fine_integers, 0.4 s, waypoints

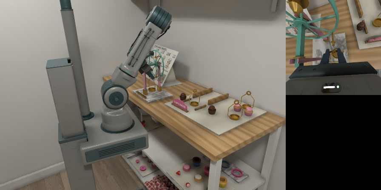R 387 357 1025, 55 22 -80, 13 -98 -18, 25. Base. Camera -108 -881 1464, 30 87 -39, 94 -35 -5
38700,35702,102453,-27980,-1041,-8732,2460,0,0,0

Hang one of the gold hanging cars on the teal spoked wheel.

39274,35856,102511,-27948,-1051,-8738,0,19,3,2
